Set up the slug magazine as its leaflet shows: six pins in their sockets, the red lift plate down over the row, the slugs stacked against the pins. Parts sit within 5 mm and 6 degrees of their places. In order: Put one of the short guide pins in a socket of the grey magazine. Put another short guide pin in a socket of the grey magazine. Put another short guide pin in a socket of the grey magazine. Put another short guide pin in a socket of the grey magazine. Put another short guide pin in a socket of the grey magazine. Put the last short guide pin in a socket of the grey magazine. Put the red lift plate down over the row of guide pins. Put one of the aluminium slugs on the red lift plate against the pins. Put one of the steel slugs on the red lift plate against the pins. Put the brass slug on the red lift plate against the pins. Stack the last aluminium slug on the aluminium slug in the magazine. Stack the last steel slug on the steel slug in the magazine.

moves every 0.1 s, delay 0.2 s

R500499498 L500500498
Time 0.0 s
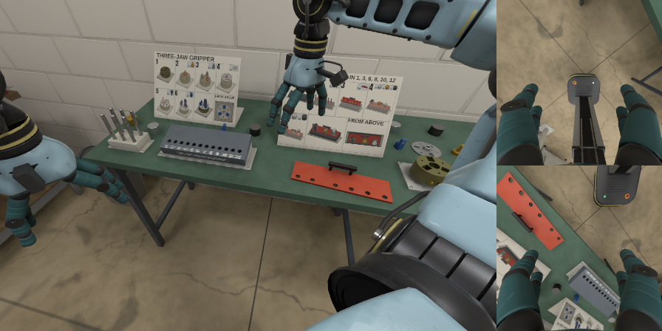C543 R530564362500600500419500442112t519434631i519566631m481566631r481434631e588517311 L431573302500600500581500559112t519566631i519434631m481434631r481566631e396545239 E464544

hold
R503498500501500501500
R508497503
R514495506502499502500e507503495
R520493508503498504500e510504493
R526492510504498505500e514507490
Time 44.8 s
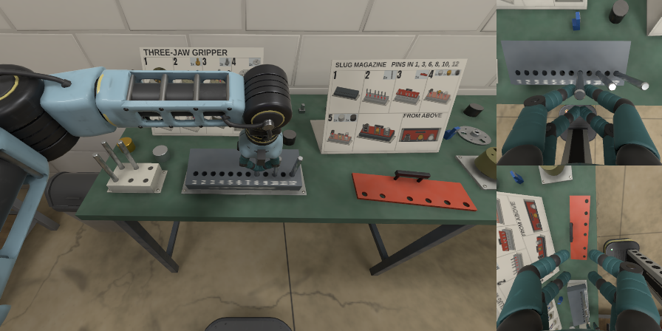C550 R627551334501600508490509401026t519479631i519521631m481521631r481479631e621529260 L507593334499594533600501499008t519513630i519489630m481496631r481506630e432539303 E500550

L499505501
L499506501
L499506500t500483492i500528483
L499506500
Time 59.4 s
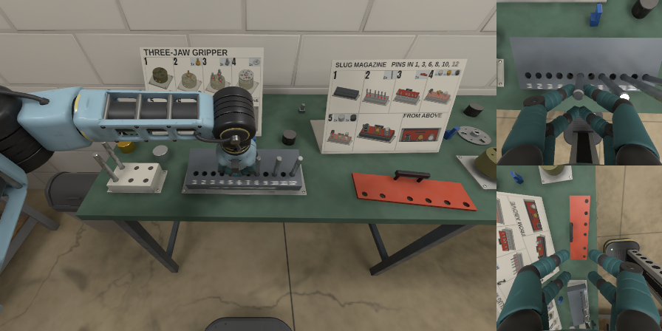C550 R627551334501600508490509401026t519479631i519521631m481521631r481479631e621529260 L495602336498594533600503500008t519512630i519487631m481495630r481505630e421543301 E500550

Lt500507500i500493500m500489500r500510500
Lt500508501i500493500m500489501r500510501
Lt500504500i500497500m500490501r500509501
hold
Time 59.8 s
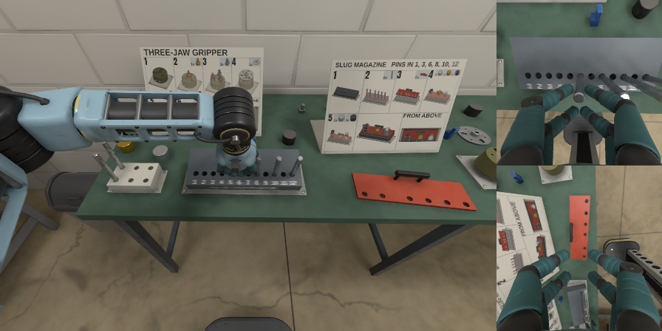C550 R627551334501600508490509401026t519479631i519521631m481521631r481479631e621529260 L495602337498594533600503500017t519516630i519483631m481490630r481510630e421544301 E500550

L498492497t500499500
L498479494r500502500
L490468491499500500500m500499500
L476462491498500500500
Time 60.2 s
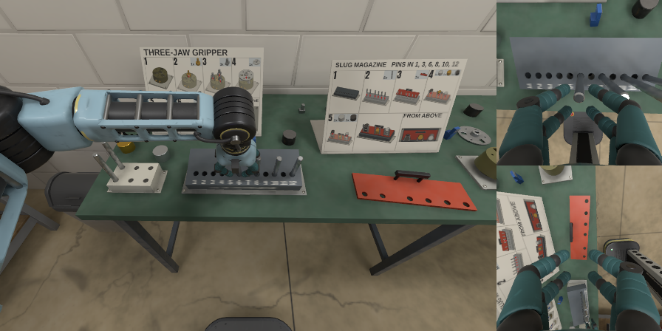C550 R627551334501600508490509401026t519479631i519521631m481521631r481479631e621529260 L495602336498594533600503500024t519520631i519480631m481481631r481519631e421543301 E500550

L459468494496500500500
L443480499494500500500
L434491503493500500500
L430496505492500500500e452504469
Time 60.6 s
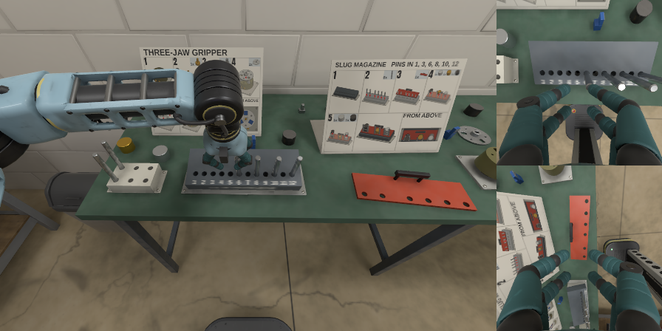C550 R627551334501600508490509401026t519479631i519521631m481521631r481479631e621529260 L488590334498595532600502500024t519520631i519480631m481480631r481520631e414539298 E500550

L429498505492500500500e456505467
L429498505492500500500e461504466
L429498505493500500500
L428498505493500500500
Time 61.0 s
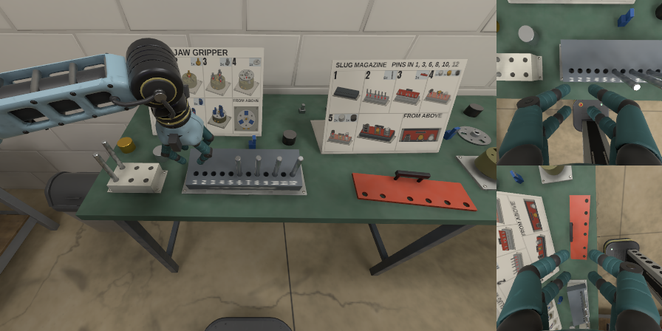C550 R627551334501600508490509401026t519479631i519521631m481521631r481479631e622529260 L466588335499597523600501499024t519520631i519480631m481480631r481520631e399540288 E500550

L428499504492500501500
L428499504492500501500
L429499505492500500500
L429499505493499500500
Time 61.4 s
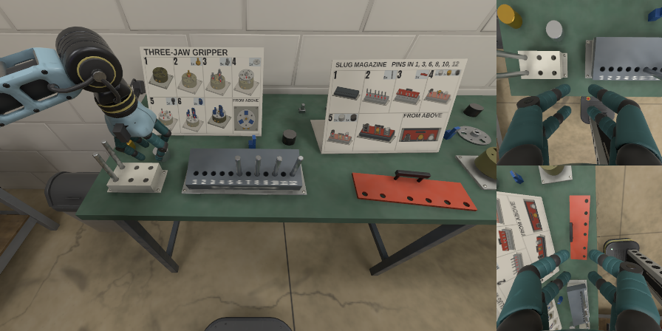C550 R627551334501600509490509401026t519479631i519521631m481521631r481479631e621529260 L442587337500599515600501499024t519520631i519480631m481480631r481520631e387542276 E500550

L429500505493500500500
L430501505493500501500
L441511503494500501500
L460525502
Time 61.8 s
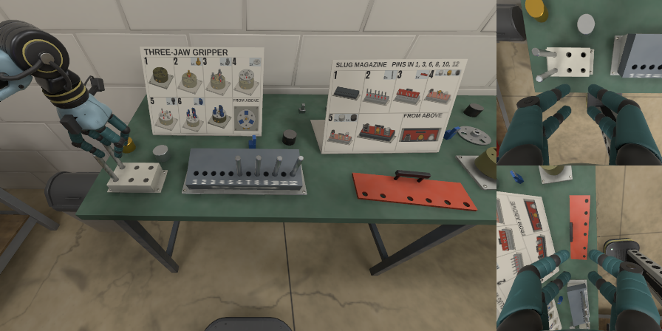C550 R627551334501600509490509401026t519479631i519521631m481521631r481479631e622529260 L418587339500600506600500499024t519520631i519480631m481480631r481520631e383545269 E500550

L479535500e498505497
L492535500
L497528499
L499520498
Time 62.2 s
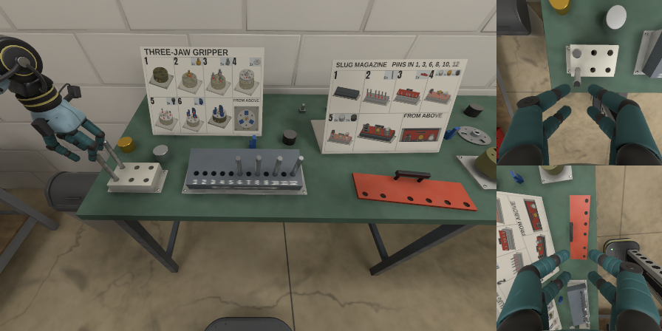C550 R627551334501600509490509401026t519479631i519521631m481521631r481479631e622529260 L403594340500600500600500499024t519520631i519480631m481480631r481520631e381547266 E500550

L499511498500500500500
L500505499
hold
hold
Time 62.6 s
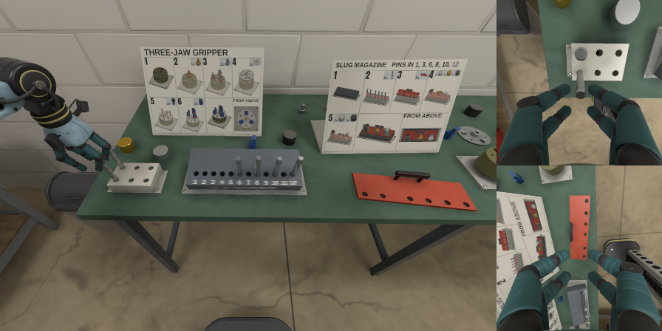C550 R627551334501600508490509401026t519479631i519521631m481521631r481479631e622529260 L402602340500600500600500499024t519520631i519480631m481480631r481520631e381548266 E500550

L500500499
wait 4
L501499499
hold
hold
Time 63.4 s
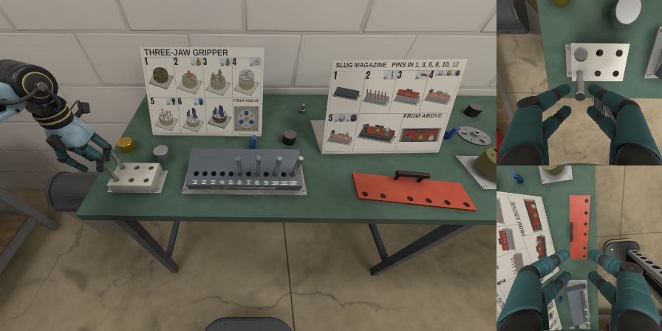C550 R627551334501600508490509401026t519479631i519521631m481521631r481479631e622529260 L402603340500600500600500499024t519520631i519480631m481480631r481520631e381548266 E500550

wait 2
L500500498t500495500i500505500m500505500r500496500
L500500497
Lt500495500i500505500m500505500r500496500
Lt500495500i500505500m500505500r500496500
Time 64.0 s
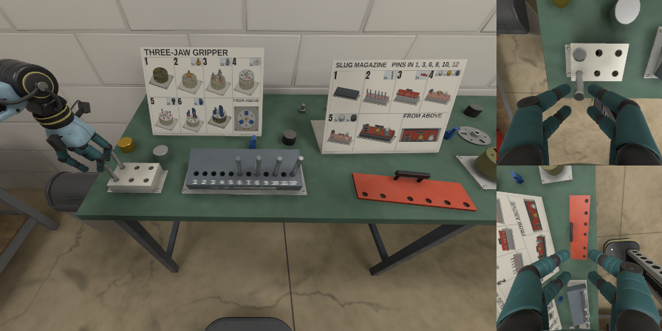C550 R627551334501600508490509401026t519479631i519521631m481521631r481479631e622529260 L402603340500600500600500499022t519519631i519481631m481481631r481519631e381548266 E500550

Lt500495500i500505500m500505500r500496500
Lt500499500i500503500m500505500r500496500
Lt500501500i500500499m500505500r500496501
Li500500499m500505500r500496500
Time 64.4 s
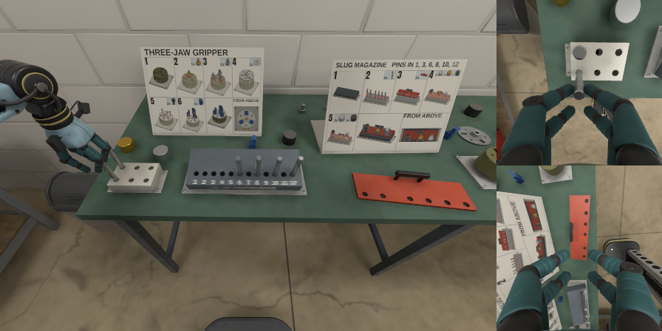C550 R627551334501600508490509401026t519479631i519521631m481521631r481479631e622529260 L402603340500600500600500499011t519513631i519486632m481487631r481514631e381548266 E500550

Lm500505500r500495500
Lm500505500r500495500
Lr500495500
Lt500496498i500505498m500505498r500496498
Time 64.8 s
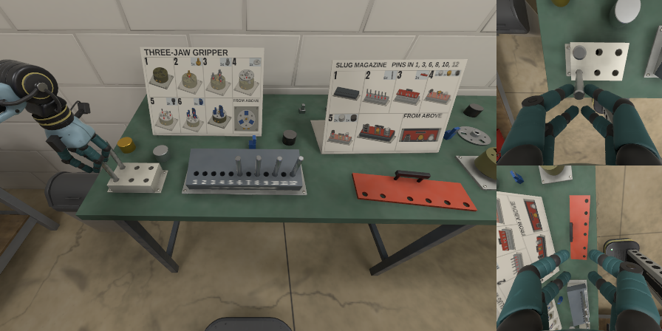C550 R627551334501600508490509401026t519479631i519521631m481521631r481479631e622529260 L402603340500600500600500499013t519514631i519485631m481493631r481510631e381548266 E500550

Lt500488495i500516493m500515491r500485492
Lt500482492i500526487m500525484r500476485
Lt500481490i500529484m500527481r500473482
Lt500482491
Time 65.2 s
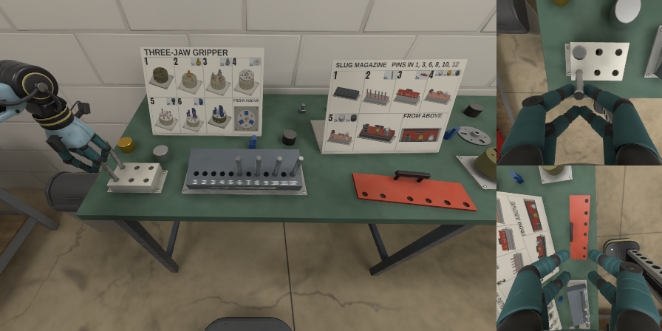C550 R627551334501600508490509401026t519479631i519521631m481521631r481479631e622529260 L402603340500600500600500499009t519512630i519487630m481496630r481507631e381548266 E500550

hold
Lt500488495i500521490m500519489r500481489
Lt500493498i500513495m500512494r500488494
hold
L500493499r500488494
L500483499t500492497
L500470499
L500460498
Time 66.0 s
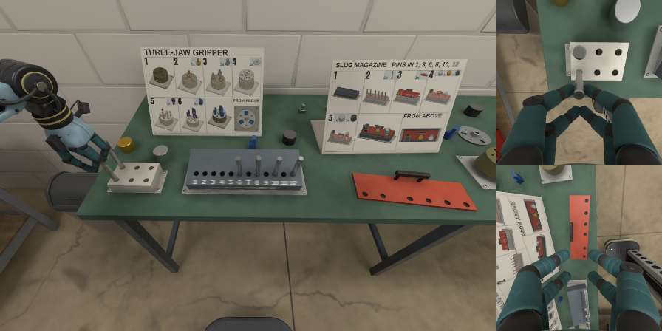C550 R627551334501600508490509401026t519479631i519521631m481521631r481479631e622529260 L402602340500600500600500499009t519512631i519487631m481496630r481507630e381548266 E500550

L511458497502500500500t500491496i500515493m500514493r500486493
L530464495504500500500t500489495i500518492m500516491r500483491
L549475493506500500500t500487494i500521490m500519489r500481489
L562486492507500500500t500485493i500523488m500522487r500478487
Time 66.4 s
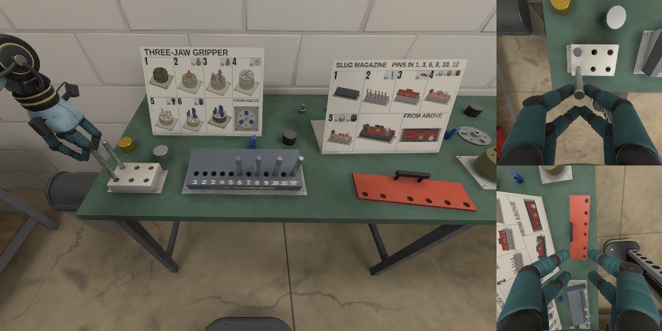C550 R627551334501600508490509401026t519479631i519521631m481521631r481479631e622529260 L404589339500600502600500499009t519512631i519487631m481496630r481507630e381546266 E500550

L568493491509500500500t500484492i500526486m500524484r500476485
L571497490509500499500t500482491i500528484m500526482r500473483e510493516
L571498489509500499500
L571498489509500499500
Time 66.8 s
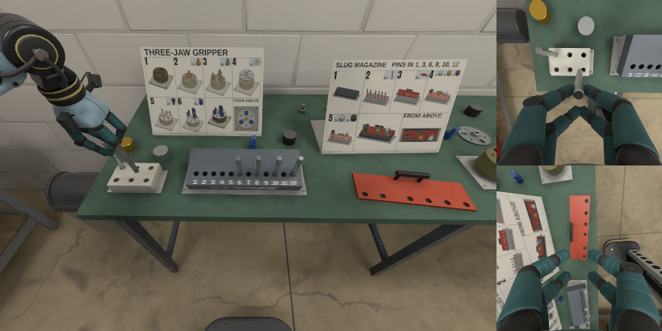C550 R627551334501600508490509401026t519479631i519521631m481521631r481479631e622529260 L425584337499599510600501499008t519511630i519487631m481496630r481506630e383544269 E500550

L571498490509500499500
L571498490509500498500
L570499490509500498500
L568500491509500498500e536489533
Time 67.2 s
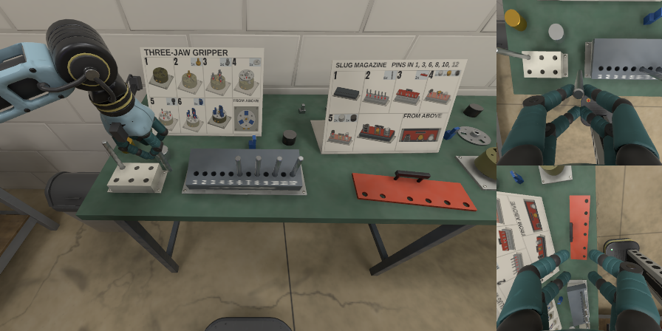C550 R627551334501600508490509401026t519479631i519521631m481521631r481479631e622529260 L449584335499598521600501499007t519511630i519487631m481496630r481506630e388541276 E500550

L558506493508501499500
L541514497506501499500
L523518501
L509516502
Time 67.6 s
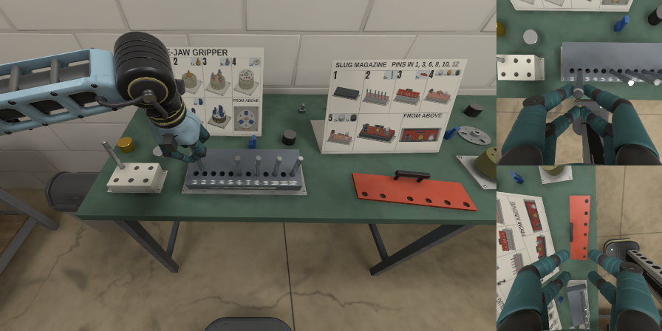C550 R627551334501600508490509401026t519479631i519521631m481521631r481479631e621529260 L471585333499595530600501499007t519511630i519487631m481496630r481506630e398538287 E500550

L502510502501500499500
hold
hold
hold
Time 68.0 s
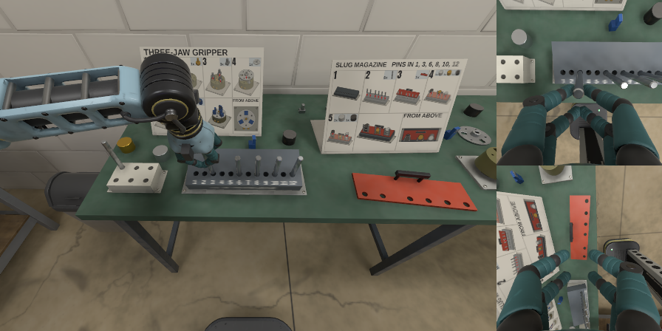C550 R627551334501600508490509401026t519479631i519521631m481521631r481479631e621529260 L475590334500595532600500499007t519511630i519487631m481496630r481506630e402540290 E500550

hold
L499501498501500500500
L500503498501500501500i500529483
L501505498
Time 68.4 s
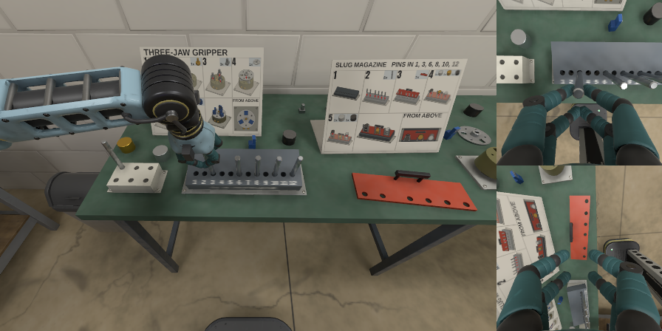C550 R627551334501600508490509401026t519479631i519521631m481521631r481479631e621529260 L475590334500595532600500499007t519511630i519487631m481496630r481506630e402540291 E500550

L501506498501499501500
L500506499
L499506500
L499505500
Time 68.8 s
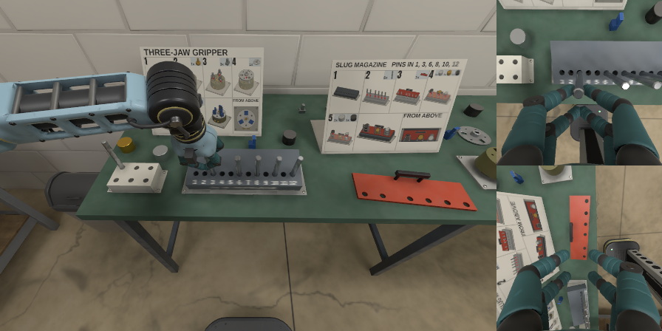C550 R627551334501600508490509401026t519479631i519521631m481521631r481479631e621529260 L476592333499594533600501500007t519511630i519487631m481496630r481506630e403540291 E500550

L499506500
L499506500
L499506501
L499505501
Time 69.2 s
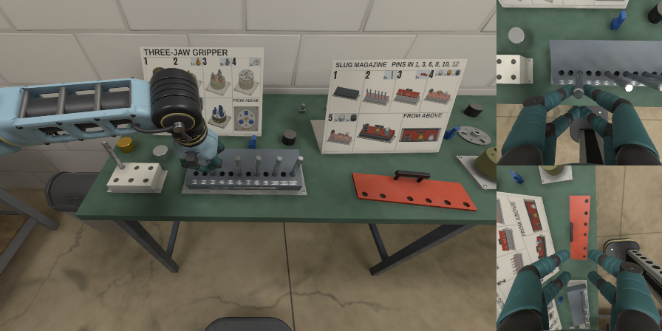C550 R627551334501600508490509401026t519479631i519521631m481521631r481479631e621529260 L476594334499594533600502500007t519511630i519487631m481496630r481506630e404541292 E500550

L499505501
L499505500
L499506500
L499506500
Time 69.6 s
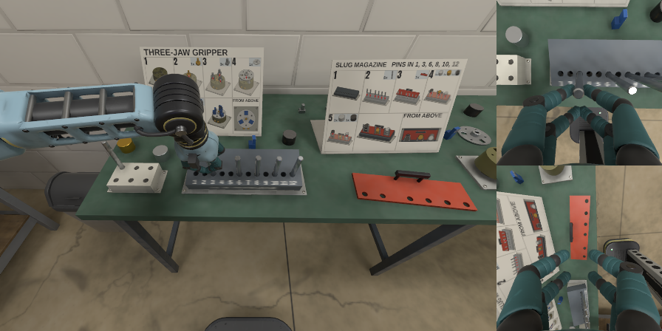C550 R627551334501600508490509401026t519479631i519521631m481521631r481479631e621529260 L476596335499594533600502500007t519511630i519487631m481496630r481506630e404542292 E500550

L499506500
L499505500
L499505501
L499505501
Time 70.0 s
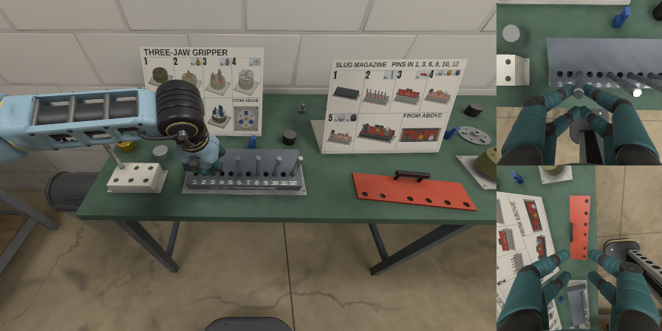C550 R627551334501600508490509401026t519479631i519521631m481521631r481479631e621529260 L476599335499594533600502500007t519511630i519487631m481496630r481506630e404543292 E500550

L499506500
L499506500
L499505500
L499503500
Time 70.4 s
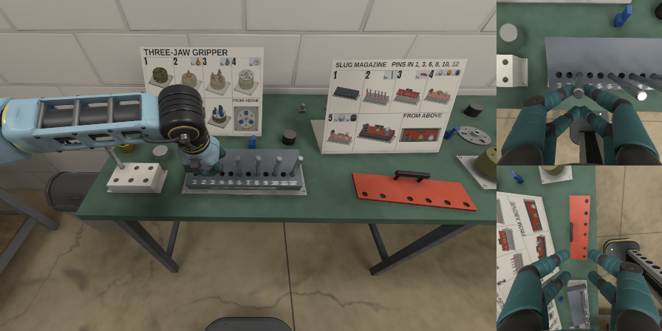C550 R627551334501600508490509401026t519479631i519521631m481521631r481479631e621529260 L476601336499594533600502500007t519511630i519487631m481496630r481506630e404544292 E500550

hold
Lt500483492
hold
hold
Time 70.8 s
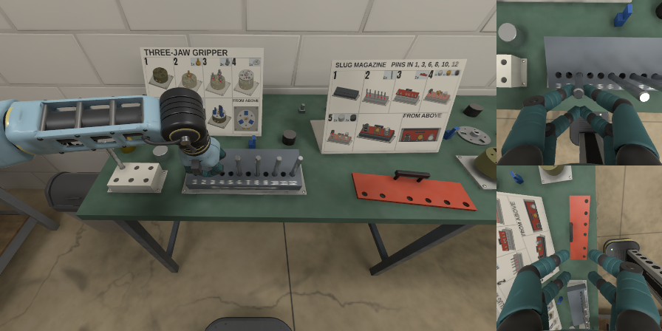C550 R627551334501600509490509401026t519479631i519521631m481521631r481479631e621529260 L476602336499594534600501500007t519511630i519488630m481496630r481506630e404545293 E500550

L499499499
hold
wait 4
Lm500525482r500474483
Lm500524482r500475483
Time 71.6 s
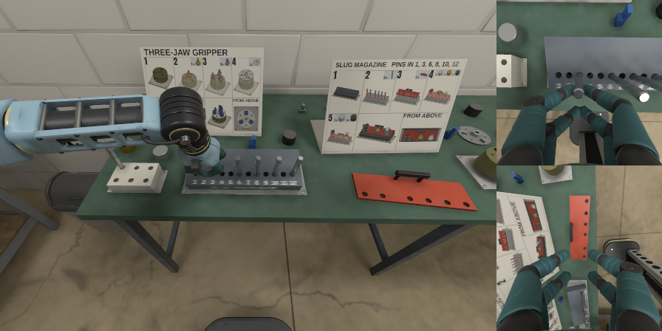C550 R627551334501600508490509401026t519479631i519521631m481521631r481479631e621529260 L476602336499594533600501500007t519511630i519488630m481496630r481506630e404545293 E500550

Lt500488495i500521489m500517489r500483489
Lt500497499i500507498m500503498r500497498
Lt500501500i500499500m500496500r500505500
Lt500503500i500497500m500493501r500507501
Lt500505500i500495500m500491501r500509501
Lt500509500i500491500m500486501r500512501
Lt500506500i500493500
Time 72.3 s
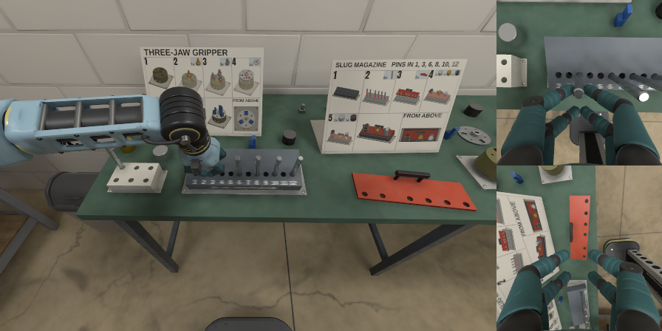C550 R627551334501600509490509401026t519479631i519521631m481521631r481479631e621529260 L476602336499594533600501500012t519513631i519485631m481493630r481510630e404545293 E500550

Lt500503500i500498500
L499497498r500502500
L499486494
L496473492
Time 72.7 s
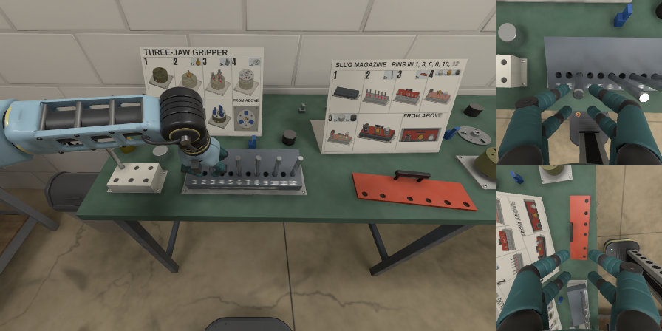C550 R627551334501600508490509401026t519479631i519521631m481521631r481479631e621529260 L476602336499594533600501500026t519521631i519478631m481480631r481521631e404545293 E500550

L485464492499500500500r500499500
L470464497497500500500
L454474504494500500500m500501500
L442486511492500500500r500499500
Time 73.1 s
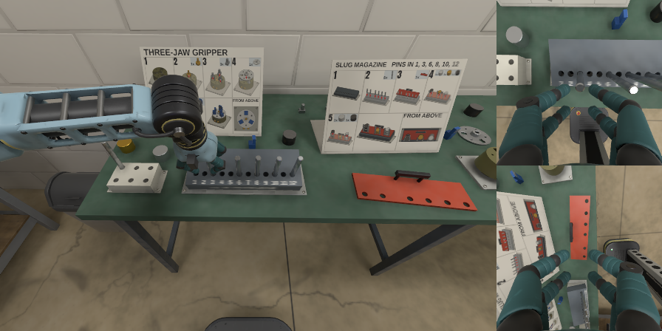C550 R627551334501600508490509401026t519479631i519521631m481521631r481479631e621529260 L474595334499594533600501500025t519521631i519480631m481479631r481521631e402542291 E500550

L435495516491500500500
L434498517491500500500
L434498517491500500500
L434498516491500500500
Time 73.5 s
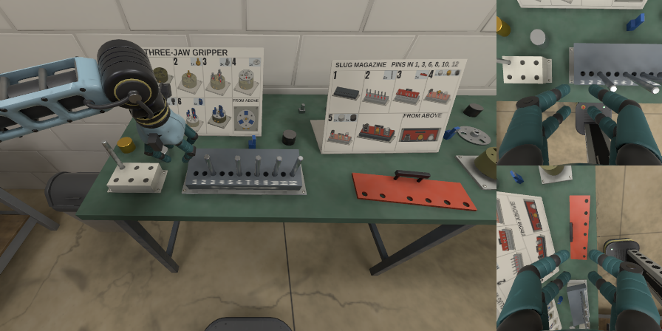C550 R627551334501600509490509401026t519479631i519521631m481521631r481479631e621529260 L457588337499597526600501499024t519521631i519480631m481480631r481520631e393542283 E500550

L434498516492500500500e490502487
L434498516492500500500e493499490
L434498517492500500500
L435499517492500501500
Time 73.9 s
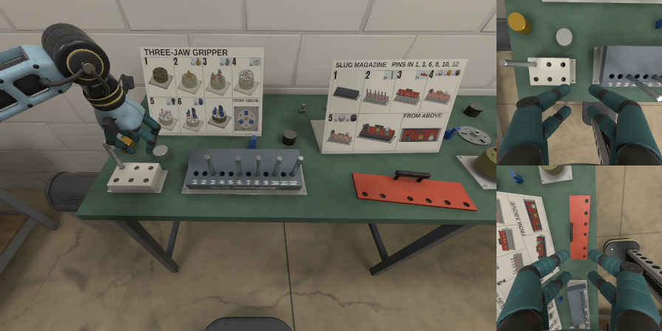C550 R627551334501600509490509401026t519479631i519521631m481521631r481479631e621529260 L435588343500599515600500499024t519521631i519480631m481480631r481520631e387544276 E500550

L437502517492500501500
L443509514493500501500
L460521509495500501500
L478531505
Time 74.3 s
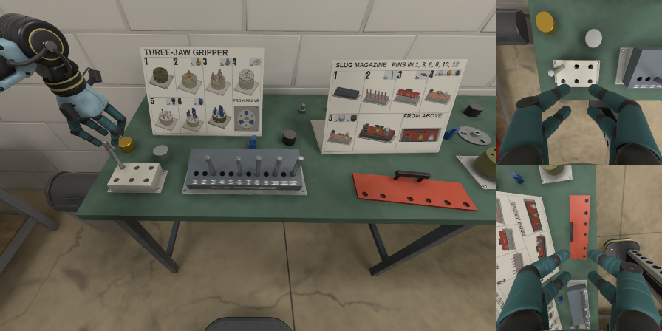C550 R627551334501600509490509401026t519479631i519521631m481521631r481479631e622529260 L413587349501600505600499499024t519521631i519480631m481480631r481520631e386544275 E500550

L492534501
L498530500
L500522499
L500514499
